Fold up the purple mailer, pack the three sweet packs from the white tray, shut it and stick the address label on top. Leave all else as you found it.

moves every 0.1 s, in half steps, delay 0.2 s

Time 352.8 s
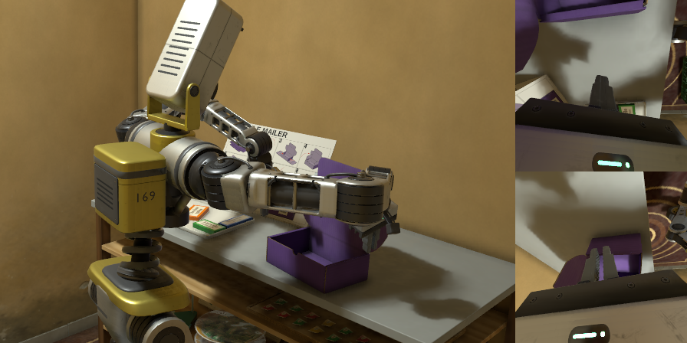C516 R576657640506589546411526462008e549599548 L509666719512599512413516453010e443590750

R564478556541566525489 L466504557490414486526
R564478556541566523500 L464506557492414486500
R549482544533550517500 L464508557492414486513
R521490521516522508500 L466508559492414486500
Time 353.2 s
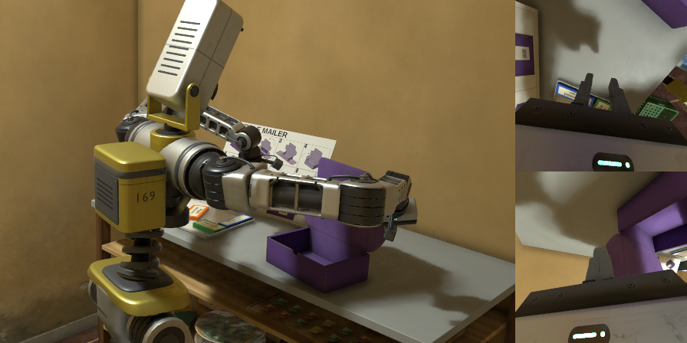C516 R591652652518574565402508518000e551600552 L501667732515598510463515408030e427594753

L466506559492414486514e448508498
R498500500500500498500 L466504559492414486500
L466504559492414486513
L464506559490412486500
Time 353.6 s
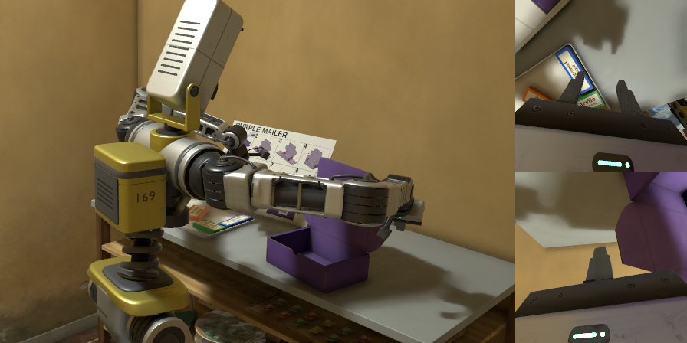C516 R595650656525568569406499534000e552600553 L494668745518597515529509405057e415597753

R500500500500500500500 L473504545494432490500
L487502520498470496500
hold
L500500500500500500500
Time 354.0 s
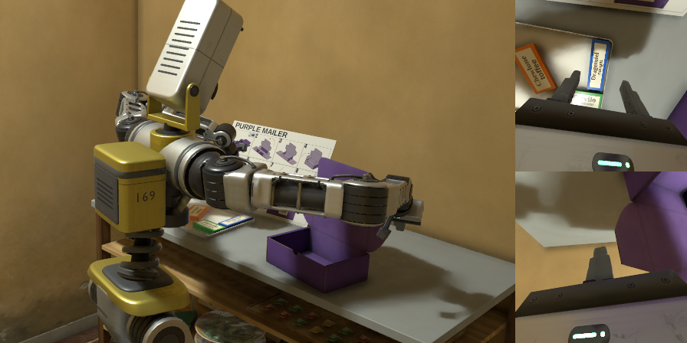C516 R595650656525567569406500534000e552600553 L487669756517597519575500434070e408599752

hold
hold
hold
R500500498
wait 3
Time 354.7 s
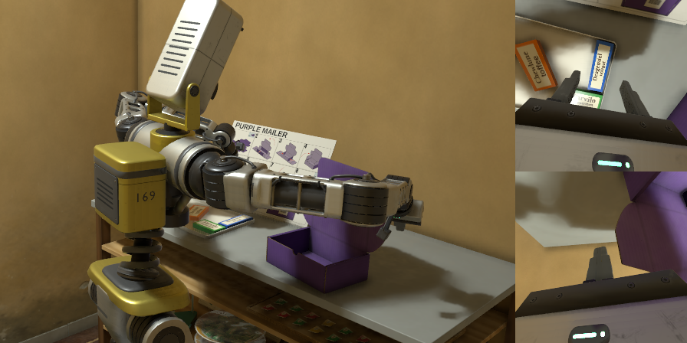C516 R595650656525567569406500534000e552600553 L487669756517597519576500435070e408599752

L504542510500500500486
L505580518500500500482
L504586514e530514505
Re500496500 L502568510
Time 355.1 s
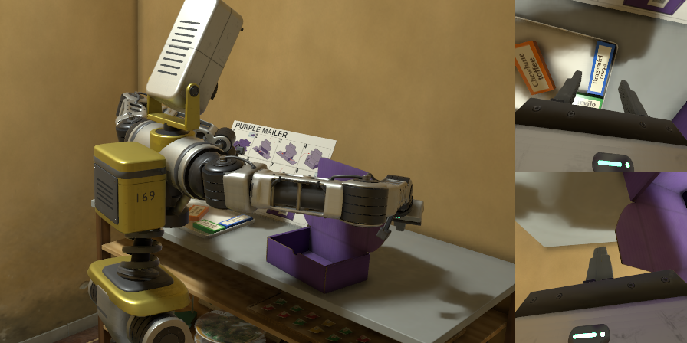C516 R595650656525567569406500534000e552600553 L488678758517597519576500435052e410601753

L494538512
L484514514
L486512512
L494518504
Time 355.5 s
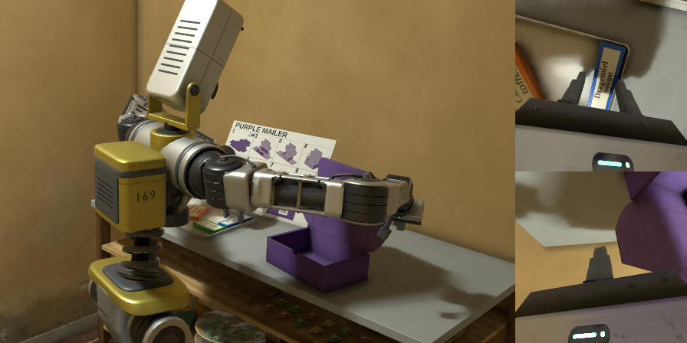C516 R595650656525567569406500534000e552600553 L486688761517597519576500435052e412602753

L498514500
hold
R498500500
L500500500500500500478
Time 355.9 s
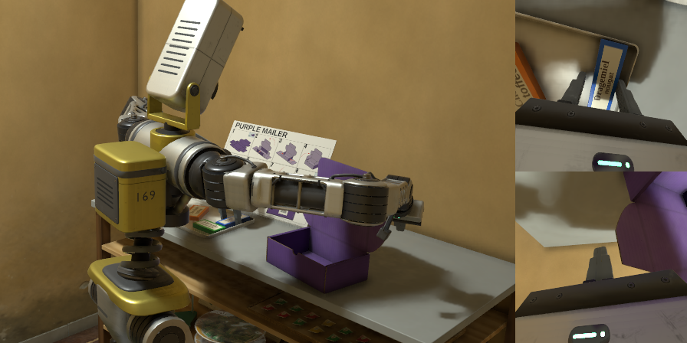C516 R595650656525567569406500534000e552600553 L485690761517597519576500435052e412603753

hold
hold
hold
L500494500
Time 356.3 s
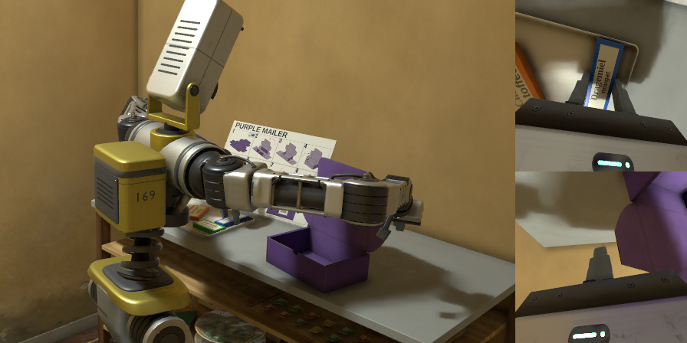C516 R595650656525567569406500534000e552600553 L485690761517597519576500435039e412603753

L500462500
L502432500
L500448500
hold
hold
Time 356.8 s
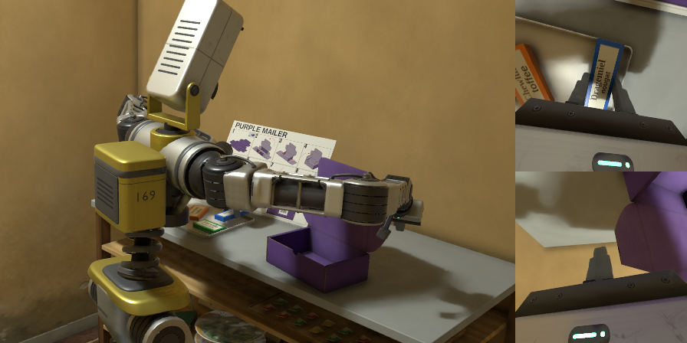C516 R595650656525567569406500534000e552600553 L486681761517597519576499435039e409601753

L500500500
L504496494
L523478465500502500500
L542462433500504500500
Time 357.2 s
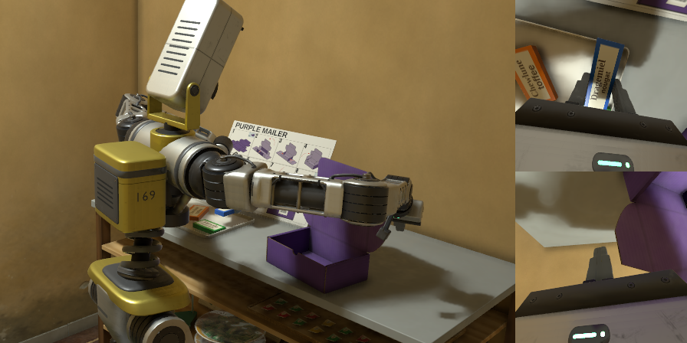C516 R595650656525567569406500534000e552600553 L485680761517597519576500435039e409601753

L551460416500510500500
L553468410500514500500
L555472410500516500500e576476500
L555476410500516500500
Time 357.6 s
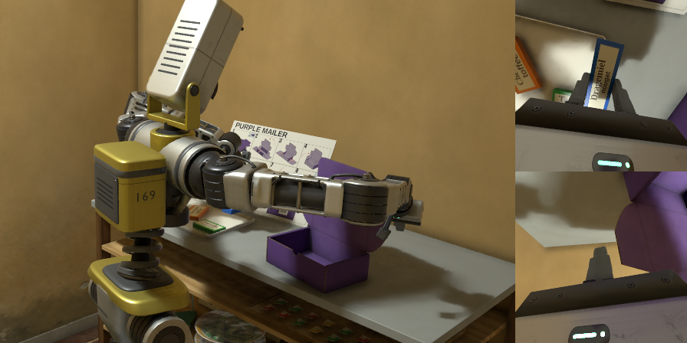C516 R595650656525567569406500534000e552600553 L495673746518597519572500431039e420598754

L557478412500516500500
L559482412498514500500
L561488414498508500500e595486477
L563494414500506500500e601490467
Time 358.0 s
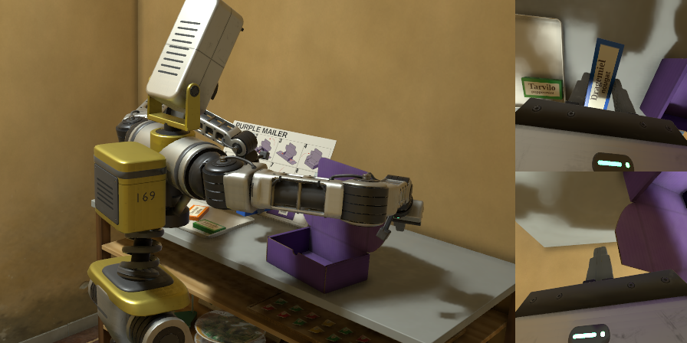C516 R595650656525567569406500534000e552600553 L507668726520597517563500422039e439594752

L567496414e599494459
L567500416e595502453
L569500416e590504447
L569502416e586502439
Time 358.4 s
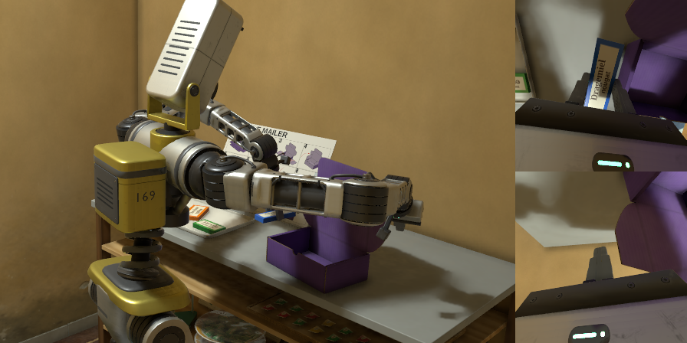C516 R595650656525567569406500534000e552600553 L521667707520597516560500420039e462593743

L567502416
L567500416
L567502418
L564506422
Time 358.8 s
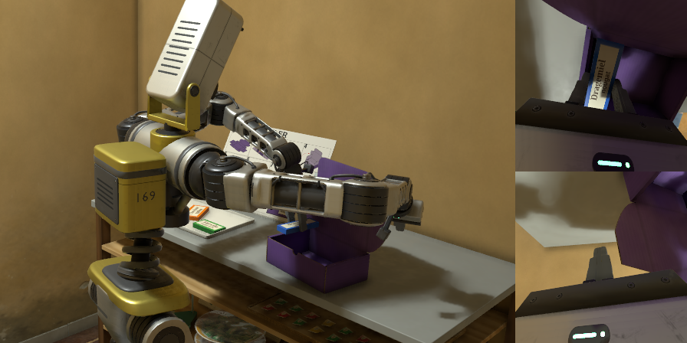C516 R595650656525567569406500534000e552600553 L537667688520597516560500420039e480595728

L550532439
L533560461
L517578482
L504584496
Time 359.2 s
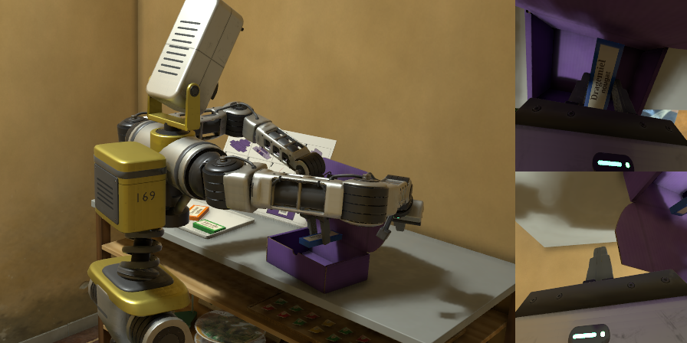C516 R595650656525567569406500534000e552600553 L549672673520597516560501420039e490601713

L500572502
L500552502500500498510
L498526502
L498508502
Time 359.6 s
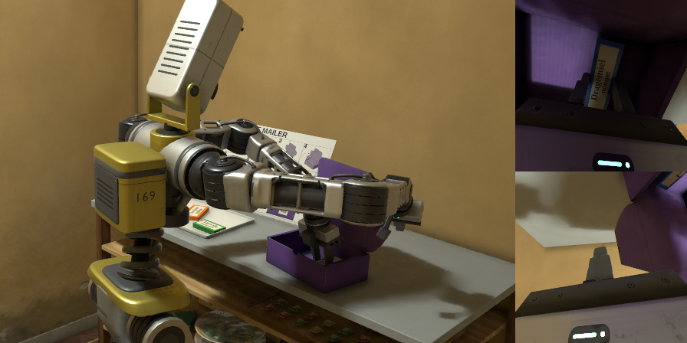C516 R595650656525567569406500534000e552600553 L550688671521597516560500420039e492610710

hold
hold
hold
L500456500
L496412500
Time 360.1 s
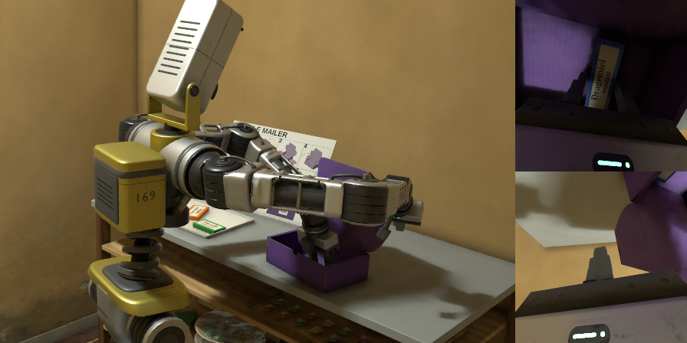C516 R595650656525567569406500534000e552600553 L550691672521596516560500420049e491611710

L490398506
L481410517
L463446543e466456551
L446480568e450470571
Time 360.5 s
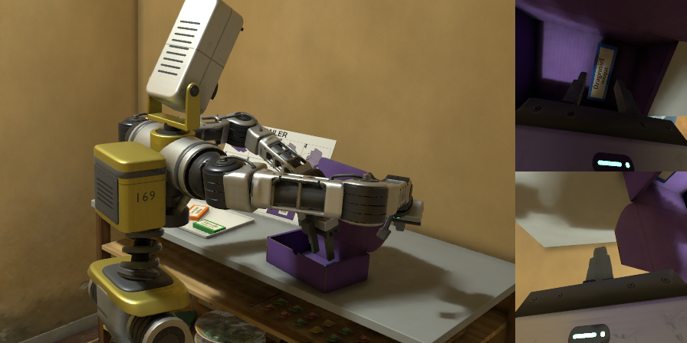C516 R595650656525567570406500534000e552600553 L548671673521596516560500420049e489599716

L438494580e440480576
L435498582
L437498582
L437498582
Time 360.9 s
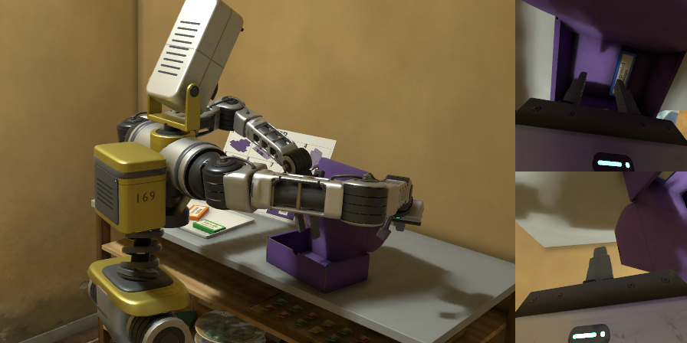C516 R595650656525567570406500534000e552600553 L537668688522596516560499420049e476594732

L436498580
L436496580
L436496580500498502500
L436498580500496502503e407496537
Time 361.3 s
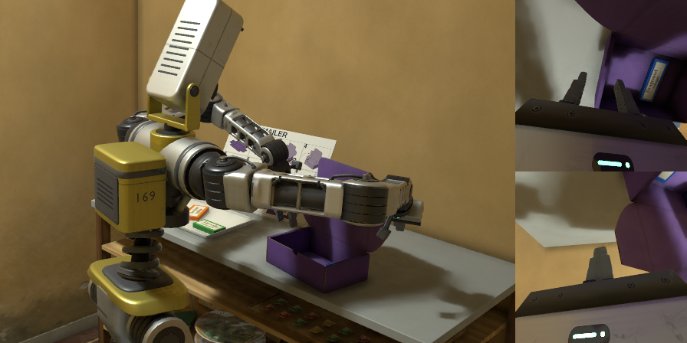C516 R595650656525567570406500534000e552600553 L522667706522596515560499420049e457593745

L436500578500494500500e405496529
L434500576500488500508
L430502576500482502500
L428504574500476502506
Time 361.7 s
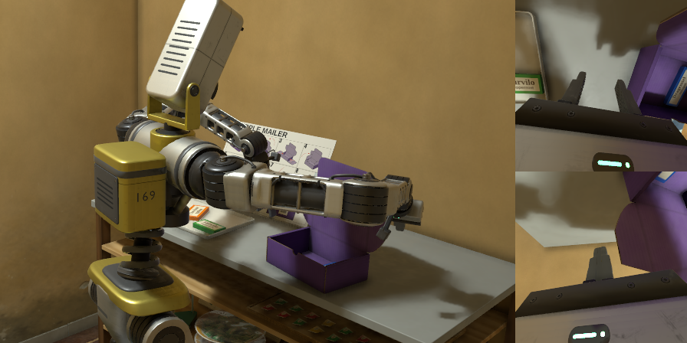C516 R595650656525567570406500534000e552600553 L508666723521596516563499423057e435593753

L426506572502474500500
L426504572502474500505
L428504572500474502500
L428504572500474502506
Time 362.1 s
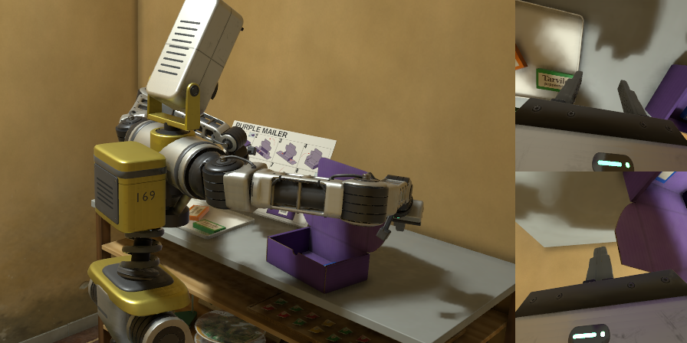C516 R595650656525567570406500534000e552600553 L491667740518596520576499435068e414598753

L428504572500472500500
L428504572500472500505
L426506572502474502500
L426506572502474502506
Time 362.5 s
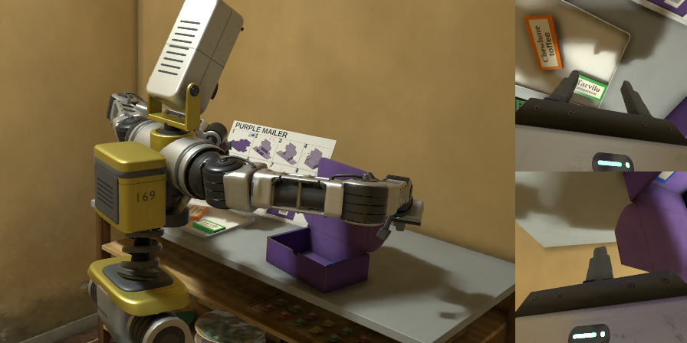C516 R595650656525567570406500534000e552600553 L475668756513597522588499452079e395602749

L428504572500474500500
L432504566500474500500
L459502541
L488500514
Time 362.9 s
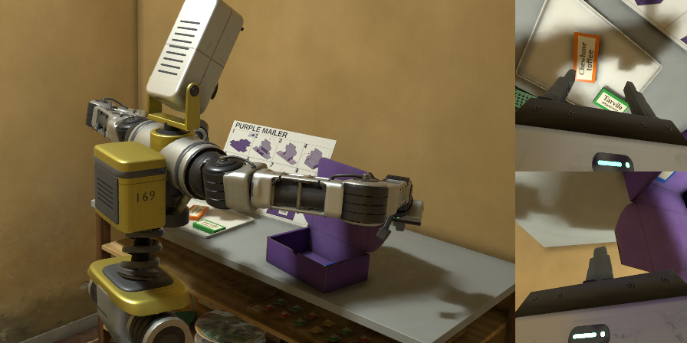C516 R595650656525567569406500534000e552600553 L459669772508597524596499471085e384606742

hold
L500500500500498500500
hold
L502506500500500500492
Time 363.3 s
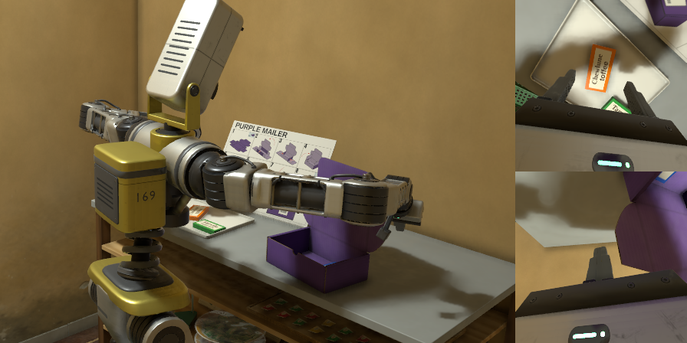C516 R595650656525567569406500534000e552600553 L455669775507597525597500475085e383606742

L502534506
L502564512500498500497
L502570512
L500562506
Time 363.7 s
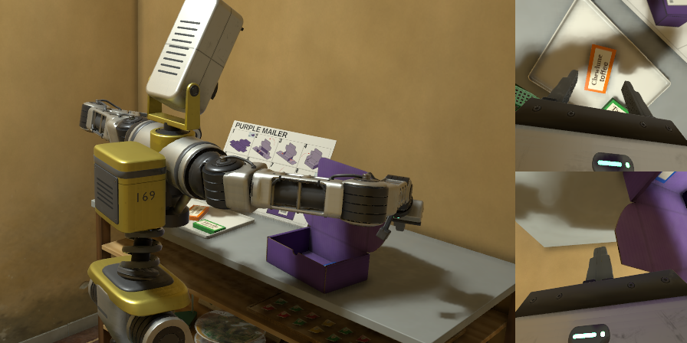C516 R595650656525567569406500534000e552600553 L456675776507597525597500476074e385606743

L500554502
L500546500
L500526500
hold
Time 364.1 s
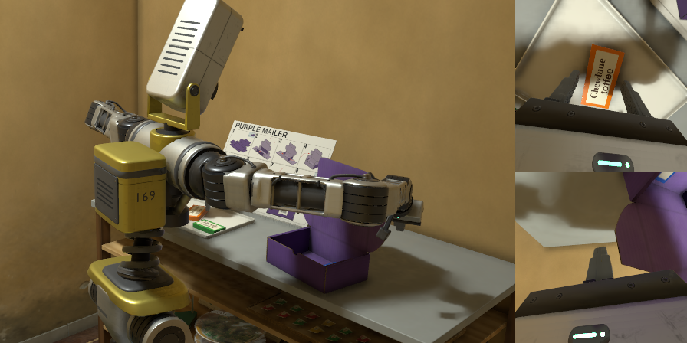C516 R595650656525567569406500534000e552600553 L456688777506597525597500476074e389606746

hold
L500500500500500500472
hold
hold
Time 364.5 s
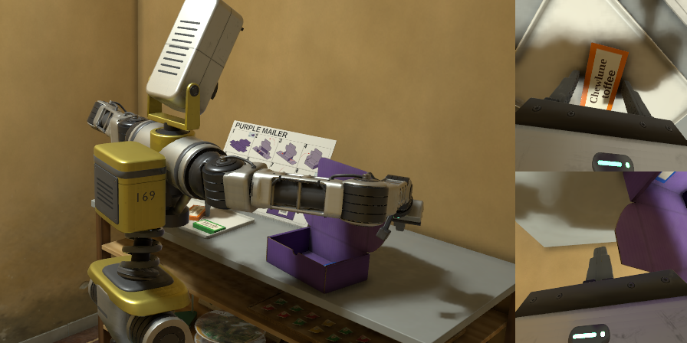C516 R595650656525567569406500534000e552600553 L456690777507597525597500476073e389606746

hold
L500494500
L500460500
L500432500
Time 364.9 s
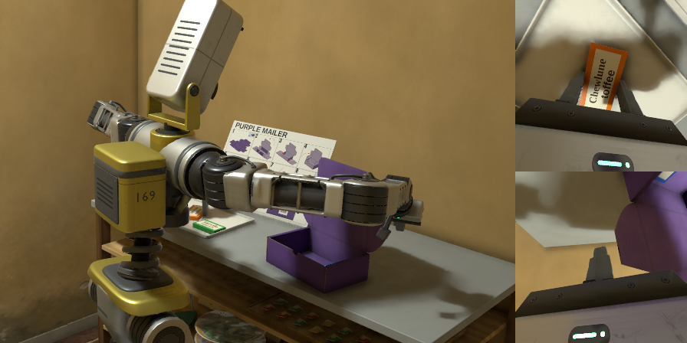C516 R595650656525567569406500534000e552600553 L456690777506597525597500476055e389606746

L500450500
L500482500
L502498500
hold
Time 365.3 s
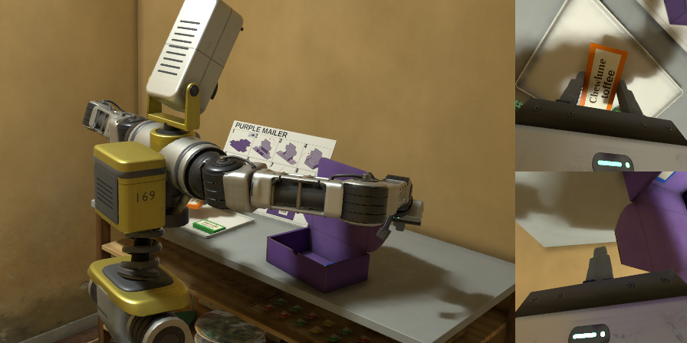C516 R595650656525567569406500534000e552600553 L456680777507597525597500476055e386606744

hold
hold
L531484469
L562470436500502500500
L574470424502510500500
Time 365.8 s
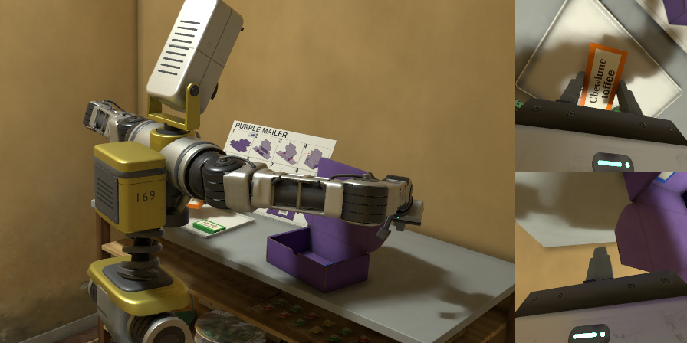C516 R595650656525567569406500534000e552600553 L456680777506597525597500477055e387606745

Re498500500 L574476424500520500500e557482526
L574480422500528500500e565478524
L576482422500532500500e571480522
L574484422498534500500e575482518
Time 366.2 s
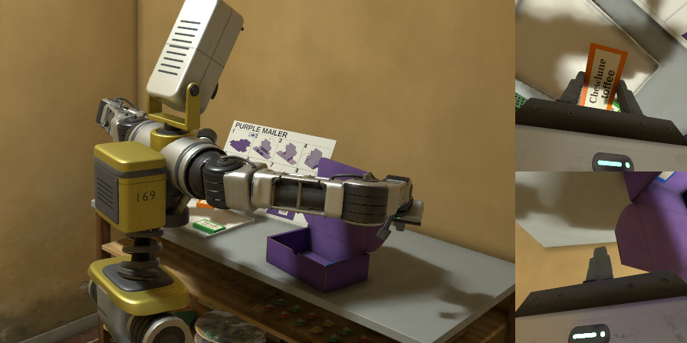C516 R595650656525567569406500534000e552600553 L473674760509596525594500466055e400602750

L574484422498534500500
L574484422500534500500
L574484422500534500500
L576484422498534498500e592482497
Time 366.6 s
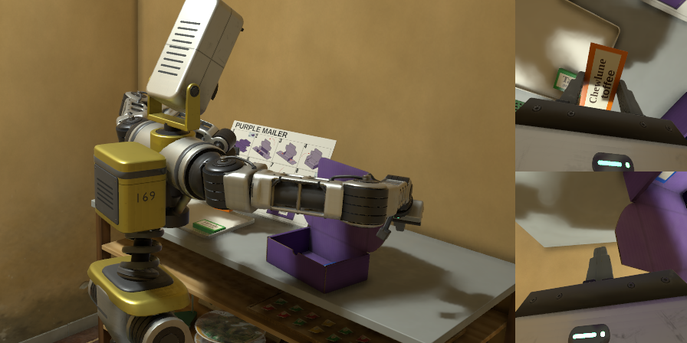C516 R595650656525567569406500534000e552601553 L490670742515597521582500443055e418598754

L574486422498532498500e592482491
L572490422500526500500e599486483
L572494420500518500500e599490477
L573496418500510498500
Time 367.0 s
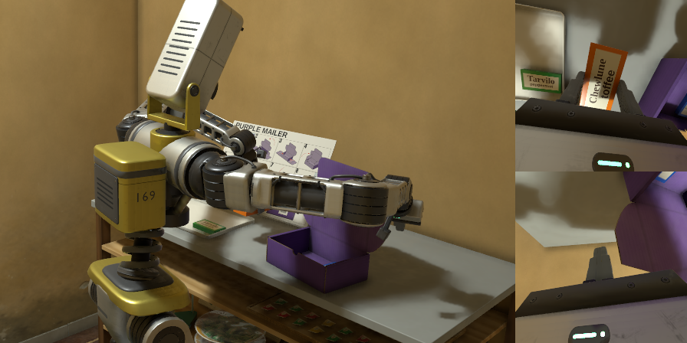C516 R595650656525567569406500534000e552600553 L506667725519597517565500424055e440595752

L569498416
L569500416
L571502416
L569504416e586504439
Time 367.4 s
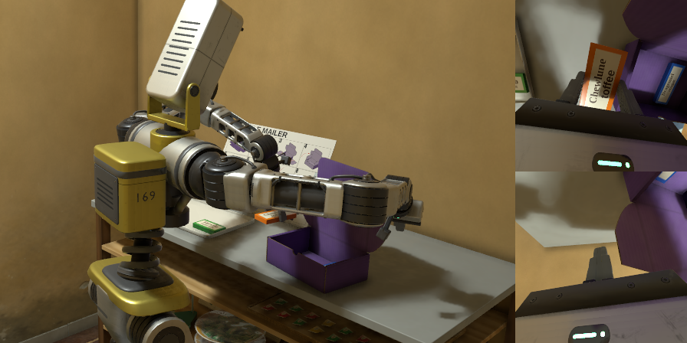C516 R595650656525567569406500534000e552601553 L522667706521597516560500420055e462595743

L564506420e578502432
Re500498500 L552530438
L533558459
L517578480
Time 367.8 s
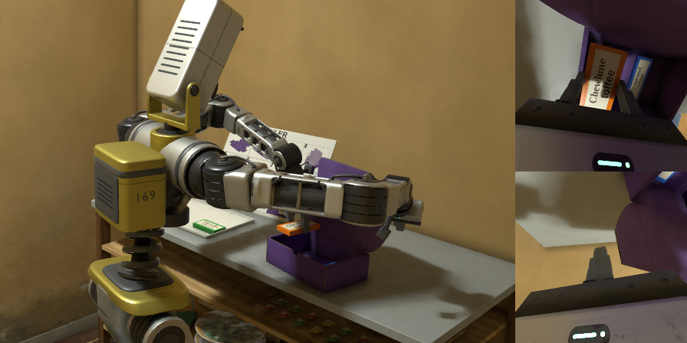C516 R595651656525567569406500534000e552600553 L537668688521597516561500420055e479597729

L504586496
L500572502
L498552502500500500510
R500500500 L498526500
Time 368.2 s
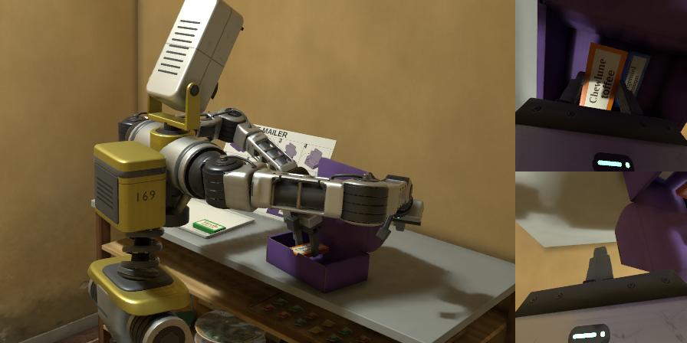C516 R595650656525567569406500534000e552600553 L540686685521597516561500421055e483607725

hold
L500500500
hold
hold
L498456500
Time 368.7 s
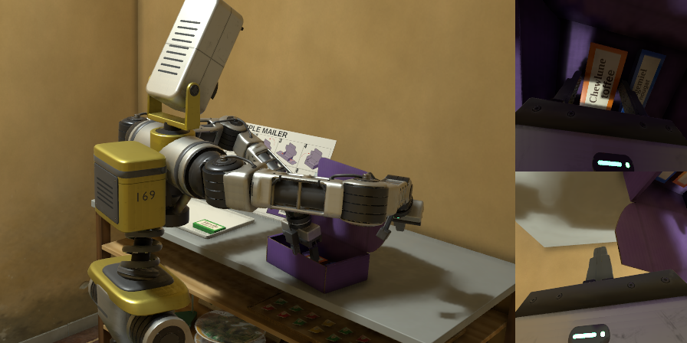C516 R595650656525567569406500534000e552600553 L540690685521597516561500420065e483609724

L496410500
L488398508
L475412517
L455444539
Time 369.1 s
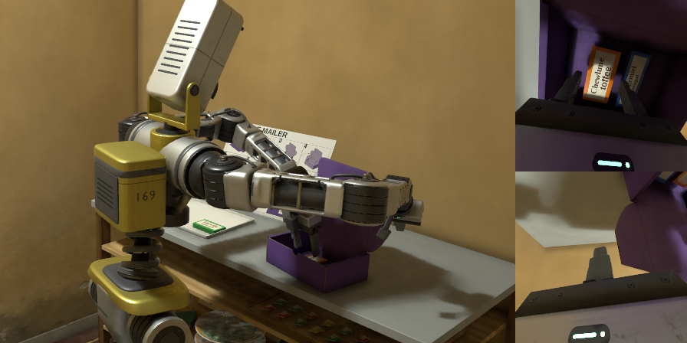C516 R595650656525567570406500534000e552600553 L539675685521596516561500420065e481601728

L434476560
L422492570500502500500e420482564
L420496570500508500500e410482559
L422496568500518502500
